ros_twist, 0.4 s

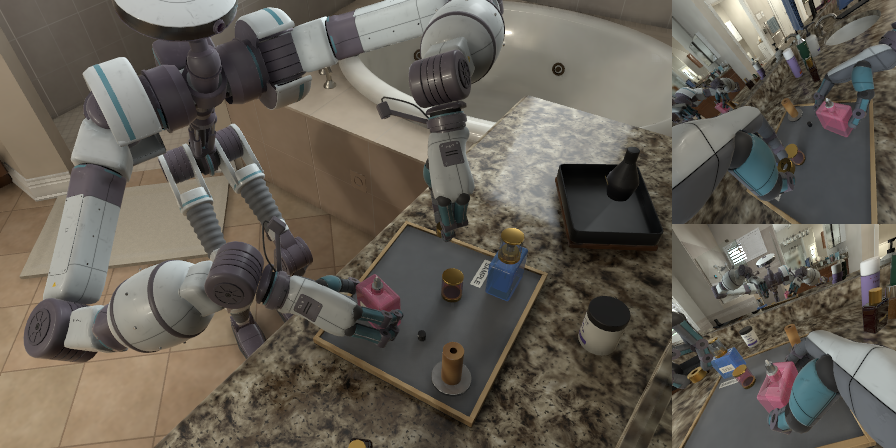R 780 25 60, -6 79 -61, 100 7 0, 67, tips 21 14 153, 30 101 154, 6 102 154. L 756 194 132, 2 0 -100, -92 38 -2, 11, tips 22 -35 153, 24 -78 154, 9 -54 81. Camera 1270 -264 809, -65 31 -69, 52 85 -10

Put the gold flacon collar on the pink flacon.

right_twist: {linear: {x: 0.000, y: 0.000, z: 0.000}, angular: {x: 0.00, y: 0.00, z: 0.00}}
right_gripper: {position: 0.052}
right_thumb: {thumb_x: 0.000, thumb_y: 0.000, thumb_z: 0.000}
right_index: {index_x: 0.000, index_y: 0.000, index_z: 0.000}
right_middle: {middle_x: 0.000, middle_y: 0.000, middle_z: 0.000}
left_twist: {linear: {x: 0.021, y: -0.144, z: 0.090}, angular: {x: -0.01, y: 0.00, z: -0.69}}
left_gripper: {position: 0.000}
left_thumb: {thumb_x: 0.000, thumb_y: 0.000, thumb_z: 0.000}
left_index: {index_x: 0.000, index_y: 0.000, index_z: 0.000}
left_middle: {middle_x: 0.000, middle_y: -0.003, middle_z: -0.003}
